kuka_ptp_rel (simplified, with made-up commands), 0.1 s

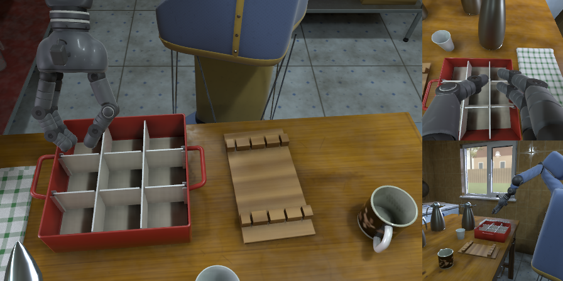R joints 138 41 -119 140 -61 -12 -100, 658 -133 214, 61 14 -78, 27 -96 3, 16, tips 0 -20 176, 15 19 178, -15 19 178. Torso joints 560. Camera 961 178 714, -57 -14 -81, -25 97 1

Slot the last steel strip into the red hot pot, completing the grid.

END
